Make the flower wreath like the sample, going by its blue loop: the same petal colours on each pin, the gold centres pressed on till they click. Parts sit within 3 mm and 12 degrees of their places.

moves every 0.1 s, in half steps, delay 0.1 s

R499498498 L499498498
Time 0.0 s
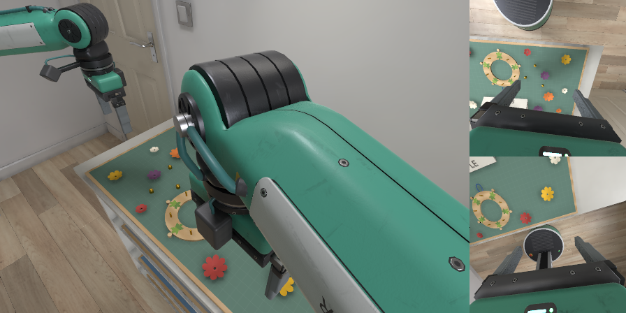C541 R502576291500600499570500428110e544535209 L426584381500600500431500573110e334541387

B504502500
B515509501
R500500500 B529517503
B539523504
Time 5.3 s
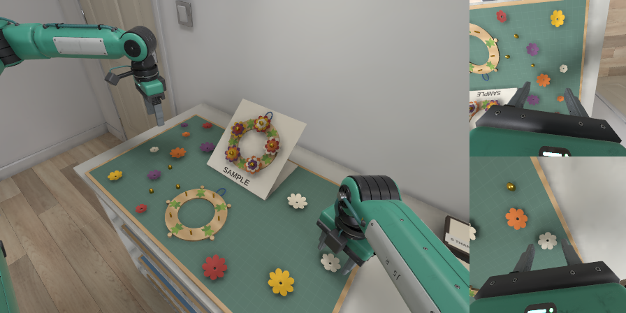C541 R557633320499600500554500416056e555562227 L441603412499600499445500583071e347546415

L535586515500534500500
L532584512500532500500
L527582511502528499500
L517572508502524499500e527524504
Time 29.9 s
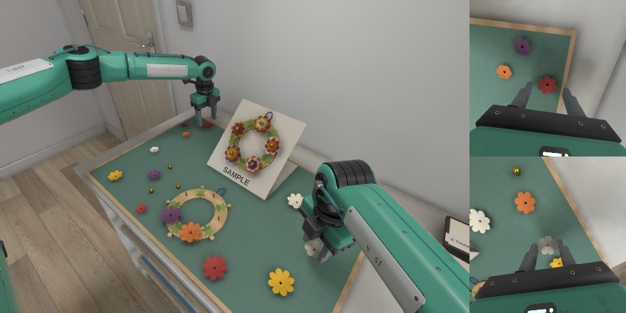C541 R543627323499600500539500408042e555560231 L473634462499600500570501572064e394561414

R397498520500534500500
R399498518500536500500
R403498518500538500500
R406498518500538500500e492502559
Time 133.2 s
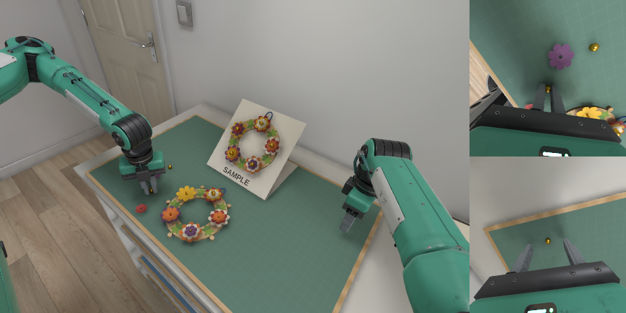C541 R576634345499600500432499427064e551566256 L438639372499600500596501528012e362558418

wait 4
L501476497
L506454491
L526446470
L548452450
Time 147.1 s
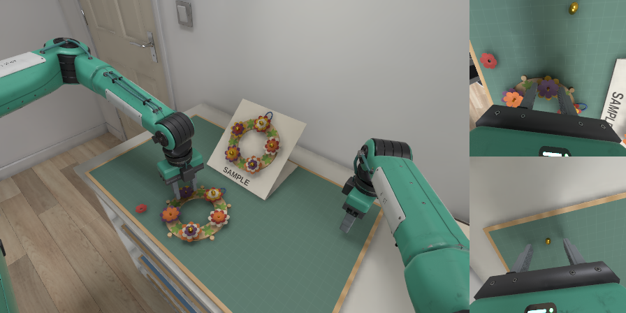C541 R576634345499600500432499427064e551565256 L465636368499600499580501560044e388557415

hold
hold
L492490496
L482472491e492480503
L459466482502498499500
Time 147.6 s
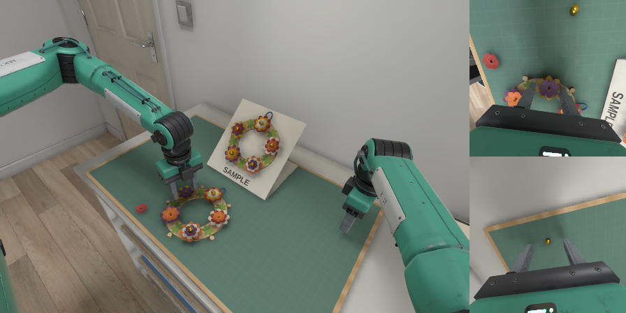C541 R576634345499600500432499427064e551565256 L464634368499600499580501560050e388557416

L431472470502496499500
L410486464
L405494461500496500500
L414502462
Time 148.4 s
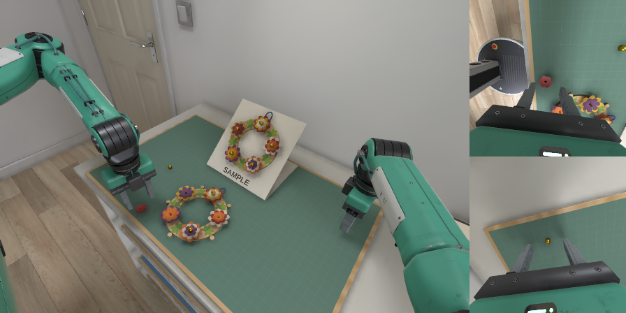C541 R576634345499600500432499427064e551565256 L435633356500600499577500564050e369556418

L496510498501500502500
hold
hold
hold
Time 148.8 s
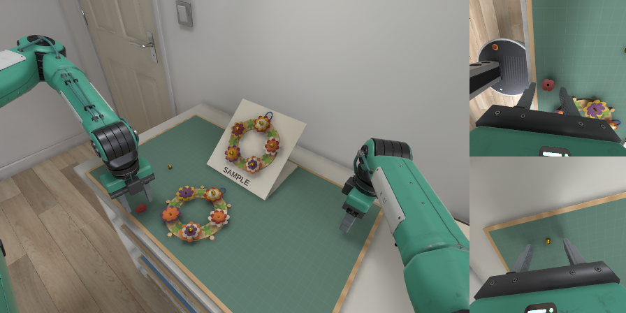C541 R576634345499600500432499427064e551565256 L435634356499600500577501564050e370557418

hold
L500510500500500500493
L502522499
L501524497
L499518498
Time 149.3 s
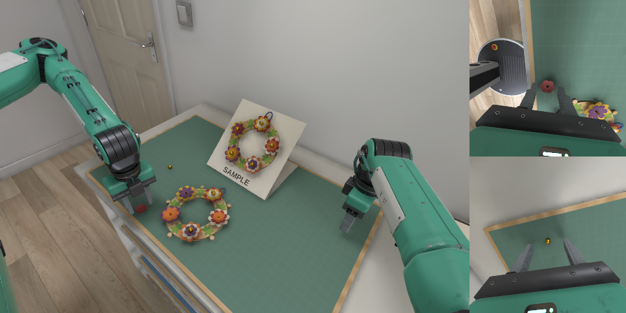C541 R576634345499600500432499427064e551565256 L435638356499600500577501564043e371559418

hold
hold
L499500498
hold
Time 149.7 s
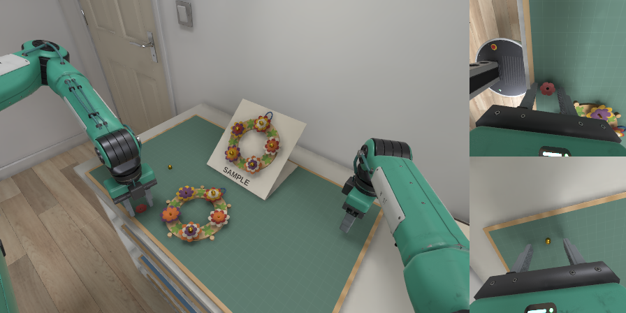C541 R576634345499600500432499427064e551565256 L435639356499600500577501564043e371560418

hold
hold
L499498498502500499488
hold
hold
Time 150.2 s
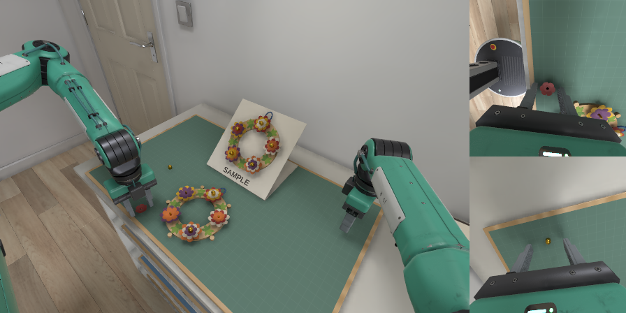C541 R576634345499600500432499427064e551565256 L435639356500600500577500564031e371560418

hold
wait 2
L503474501500504500500
L511450505500508500500
L540444516500516500500
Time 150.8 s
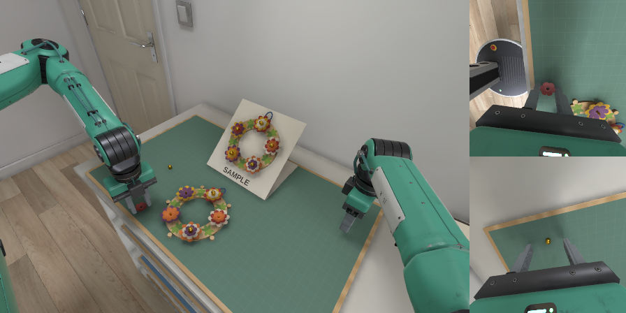C541 R576634345499600500432499427064e551565256 L436634356500600501579500561032e371557418

Re497504507 L572454528500526500500e541466496
L594474538500530500500e557478495
L598490540500532500500e559492494
L584500534500526500500e553500493
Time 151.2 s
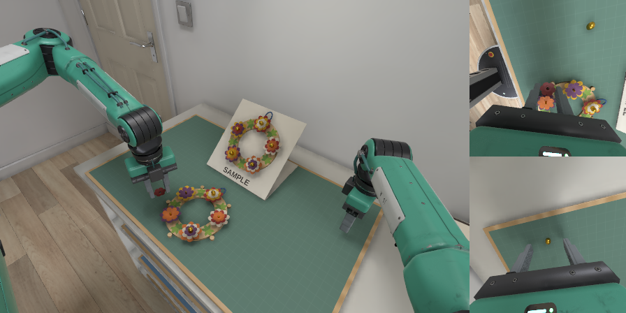C541 R576634345499600500432499427064e551566256 L452628363499600500588500547032e378552417

L567504527500520500500e546500493
L543510517499512498500
L523516509501506497500
L507514503
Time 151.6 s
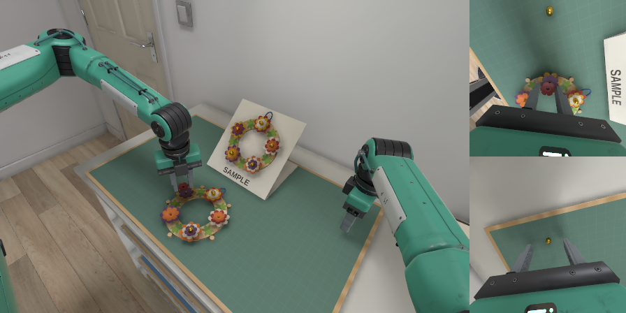C541 R576634345499600500432499427064e551566256 L465631368499600500594501534032e388553416

hold
hold
hold
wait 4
L497502499
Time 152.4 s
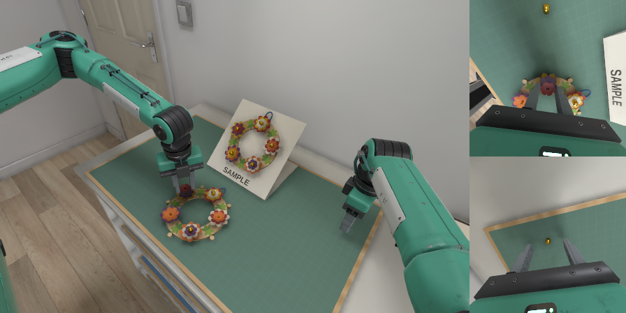C541 R576634345499600500432499427064e551566256 L465631368500600500594500534032e388553416

L497508499
L497512499
L499514498
L500512500
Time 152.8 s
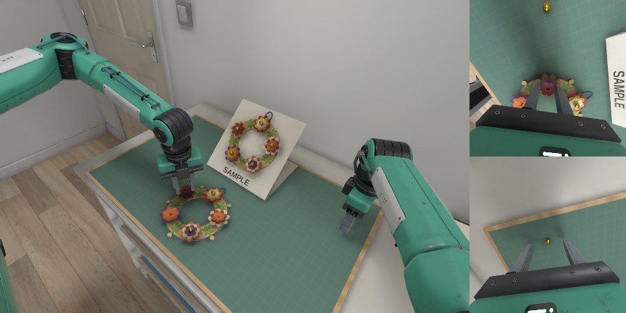C541 R576634345499600500432499427064e551566256 L465633368500600500594500534032e388554416

L500510500
hold
hold
hold
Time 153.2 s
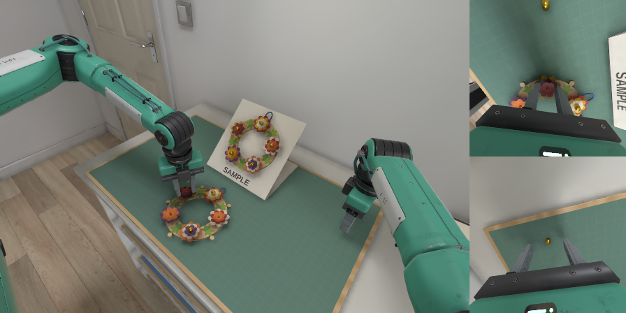C541 R576634345499600500432499427064e551566256 L465635368500600500594500534032e389556415

hold
hold
L497500499498500501506
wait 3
L493488505
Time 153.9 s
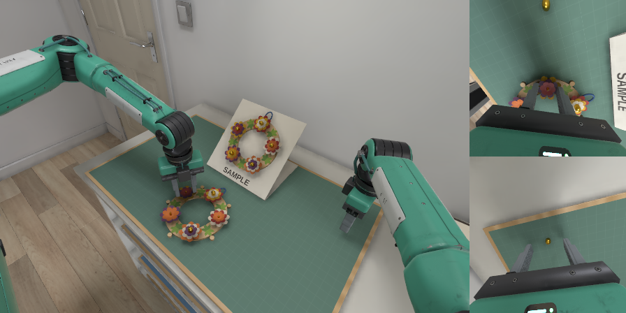C541 R576634345499600500432499427064e551566256 L465635368499600499594501534038e389556415

L485472517502498499500
L472466541502496499500
L455476569500496500500
L444488589500494500500e412488509
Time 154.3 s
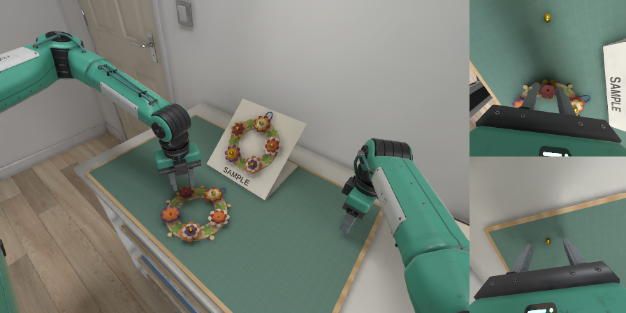C541 R576634345499600500432499427064e551566256 L463631373500600500593500536038e383554417

L441496594500494500500e416494504
L447500585500494500500e423496501
L454506570
L466514550501496502500
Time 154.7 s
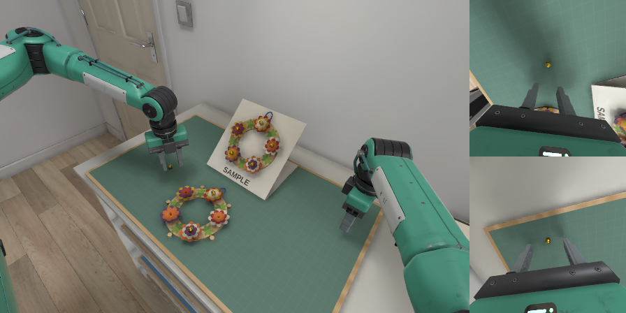C541 R576633345499600500432499427064e551565256 L450630394500600499592500540038e361552418

L482520527
L494518509
hold
hold
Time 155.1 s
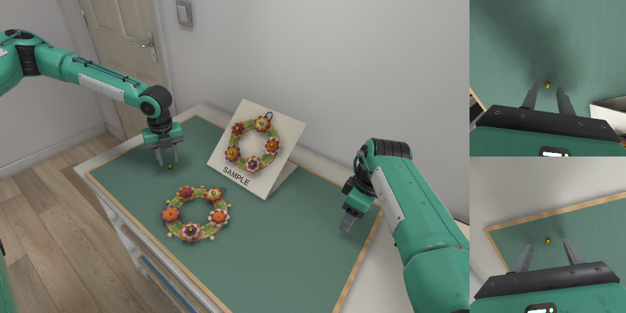C541 R576634345499600500432499427064e551566256 L447634399499600499591501541038e359554418

hold
hold
hold
hold
L499512498
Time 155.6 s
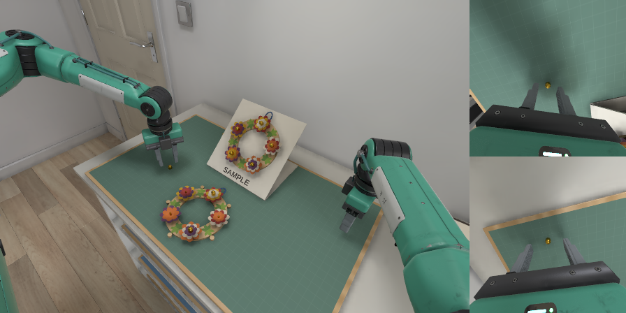C541 R576634345499600500432499427064e551565256 L447634399499600500591501541038e359554418

L499524498501500497500
L501524497
L501516497
L499508498
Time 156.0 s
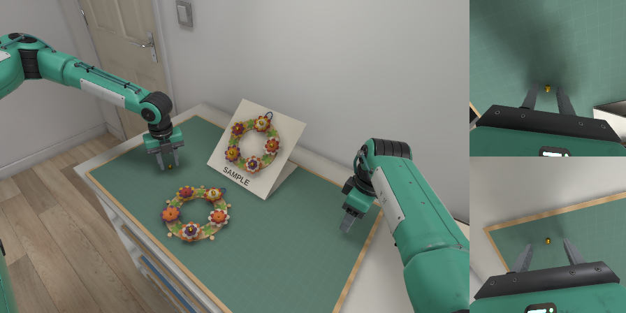C541 R576634345499600500432499427064e551565256 L447638399501600500591500541038e359556418

L499502498
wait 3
L499498498500500500462
hold
hold
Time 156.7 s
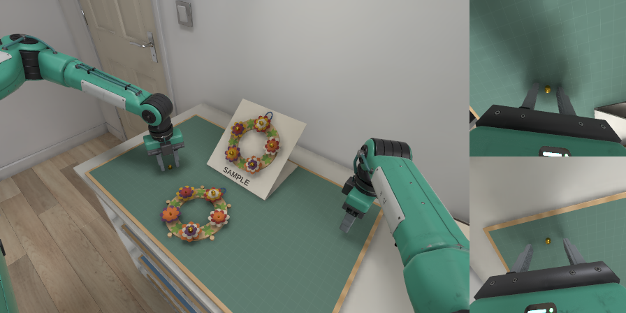C541 R576634345499600500432499427064e551565256 L447639399500600500591500541028e359556418

hold
hold
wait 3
L499478496
L503458491
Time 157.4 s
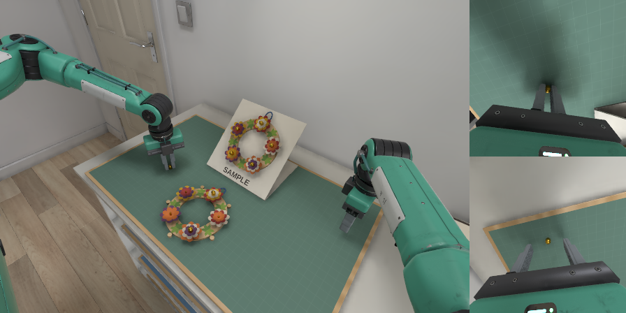C541 R576634345499600500432499427064e551565256 L447639399500600500591500541012e359556418

L516446470
Re498502508 L532448447e546476503
L544466429
L550486417
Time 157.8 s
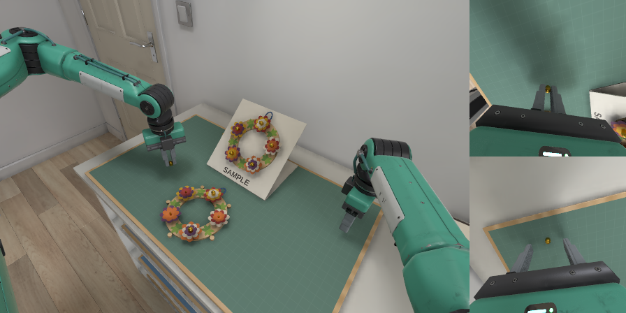C541 R576634345499600500432499427064e551565256 L451629391501600500591499541012e363552418

L549498416
L545500421
L537502434500500500500e569500491
L530506448
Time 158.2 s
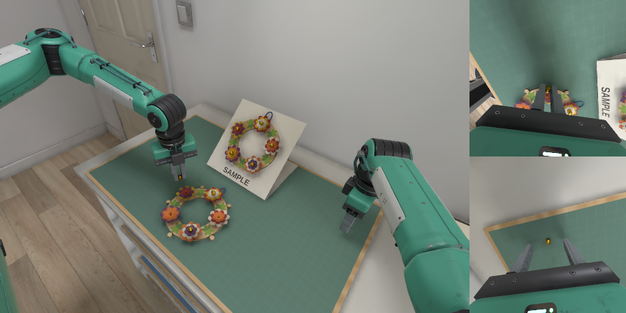C541 R576634345499600500432499427064e551565256 L461628374500600500591500541012e379552417

L519510468
L508512483
L500510493
hold
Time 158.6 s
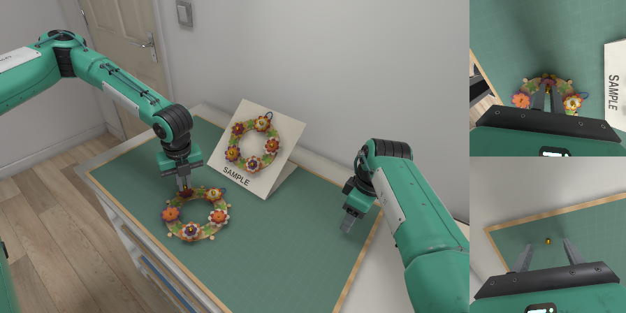C541 R576634345499600500432499427064e551566256 L465631368500600500591500541012e388553416

hold
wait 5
L498502501
L498508501
L497512499
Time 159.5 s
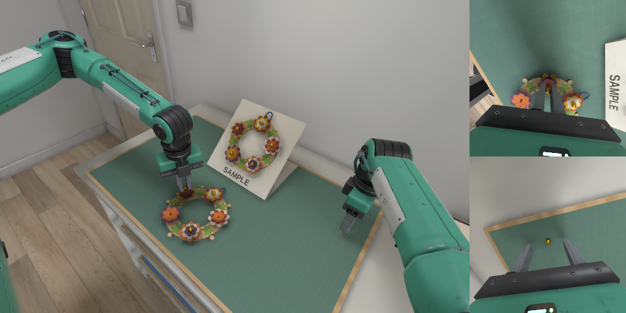C541 R576634345499600500432499427064e551566256 L465631369500600500591500541012e388554416

L499514498
L499516498
L497518499
L497512499
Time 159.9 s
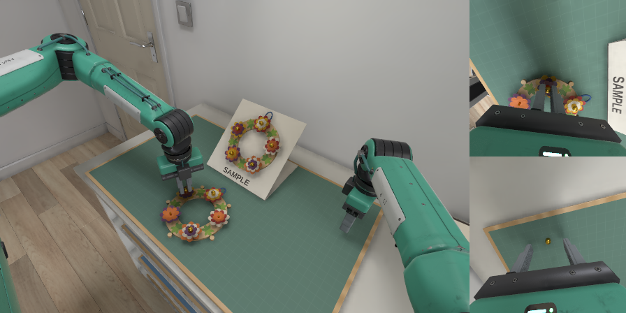C541 R576634345499600500432499427064e551566256 L465634368500600500591500541012e388555416

hold
L497504499
L497500499
hold
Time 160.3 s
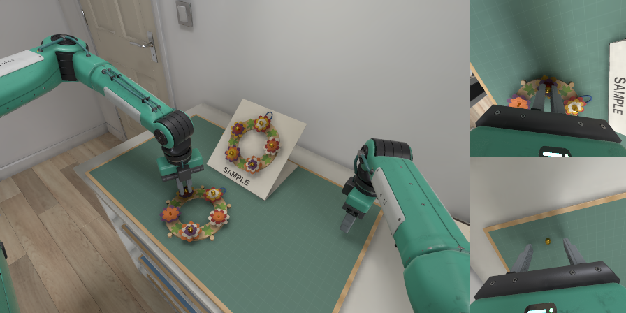C541 R576634345499600500432499427064e551566256 L465635368500600500591500541012e388556416

hold
hold
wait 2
L497500499500500500533
hold
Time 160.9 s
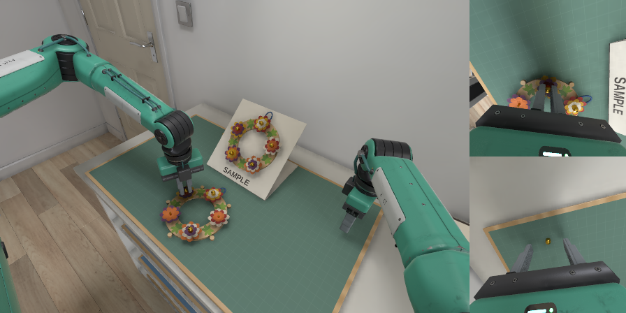C541 R576634345499600500432499427064e551566256 L465635368500600500591500541012e388556416

hold
hold
hold
hold
L500490507
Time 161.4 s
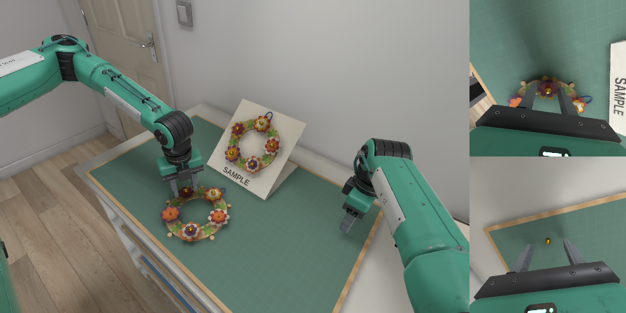C541 R576634345499600500432499427064e551566256 L465635369500600500591500541045e388556416

L503474522500498500500
L508468550500490500500
L511478580500484500500
L512488603500478500500e478492503
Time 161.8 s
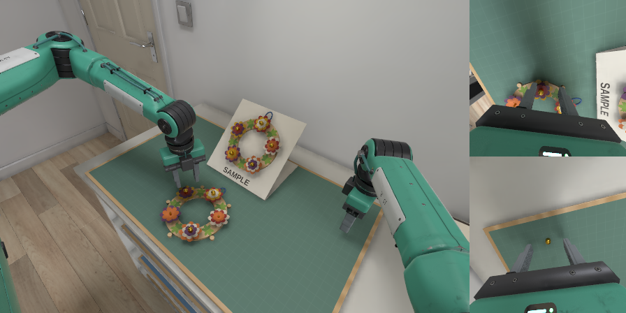C541 R576634345499600500432499427064e551566256 L467630379500600500588500547045e384554416

L515496611500474500500
L516496612500472500500
L517498610500472500500
L522498606502472499500
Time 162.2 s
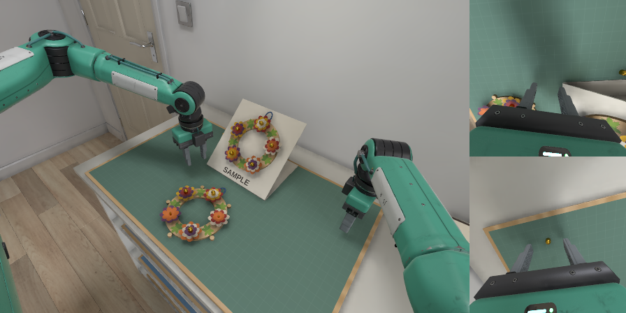C541 R576634345499600500432499427064e551566256 L471630403499600499577501563045e381554417

L529498606502472499500e527506496
L537498603502472499500e542504493
L544498600503472501500e555508489
L551500596503474501500e572516485
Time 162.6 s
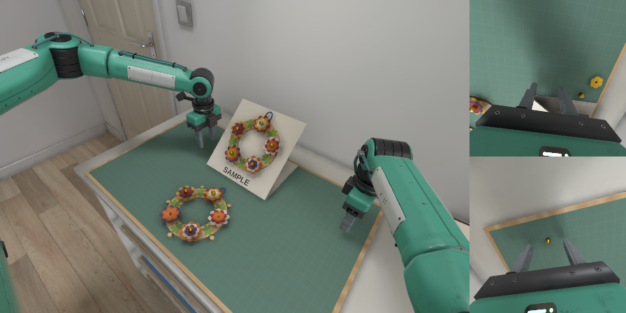C541 R576634345499600500432499427064e551566256 L477630423500600499564501576045e385554416

L558498591502474499500e582514478
L556500578502478499500
L548506564502482499500
L535514544502488499500
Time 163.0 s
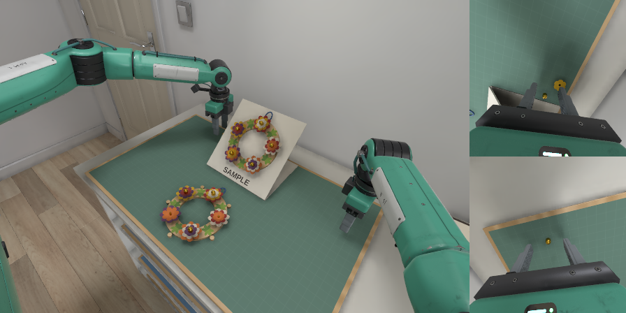C541 R576634345499600500432499427064e551566255 L490630443500600499549501587045e404558411

L517520522
L506518505
hold
L501500497
